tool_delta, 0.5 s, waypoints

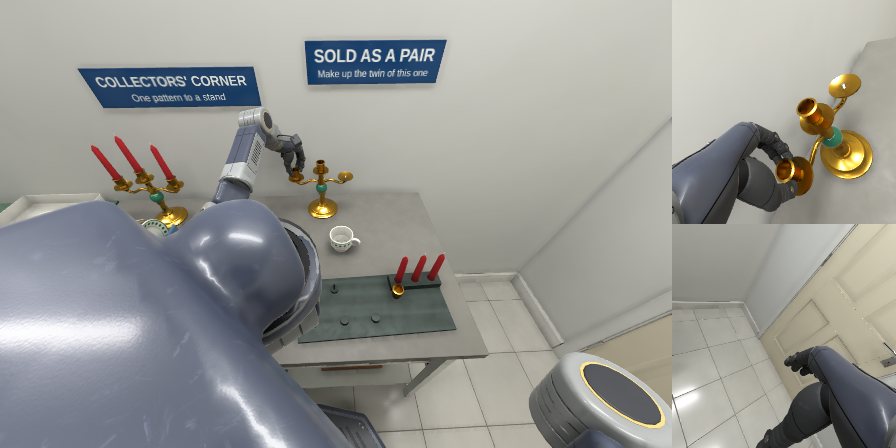R 495 471 -151, 0 100 0, 82 0 57, 96, tips 15 -12 123, 21 106 124, 4 106 125, -13 107 122, -28 104 102. L -142 479 714, -1 100 0, -46 -1 -89, 22, tips 14 -29 124, 24 -67 125, 6 -66 125, -10 -41 57, -22 -41 51. Base. Head 55 46. Camera 664, 0 72 69, 100 0 0

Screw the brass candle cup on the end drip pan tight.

R500500500500500500500 L502499500500501574485t501491498i499504499m500506498r499499499l500499500 B500500500
